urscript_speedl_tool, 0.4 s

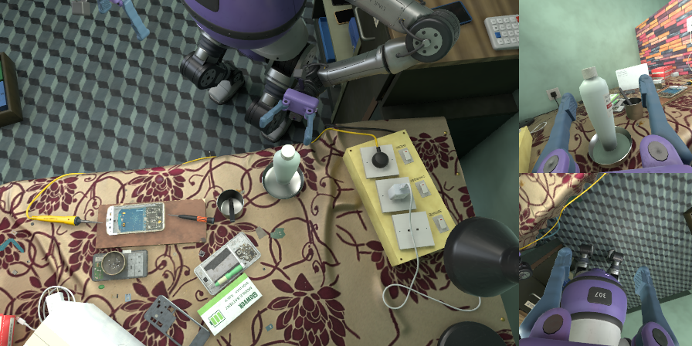R -294 696 606, 0 100 0, -78 0 62, 100. L 61 868 428, -39 -31 -87, -91 0 41, 100. Camera 1029, 0 94 34, 100 0 0

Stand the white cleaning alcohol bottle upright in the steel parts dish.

halt
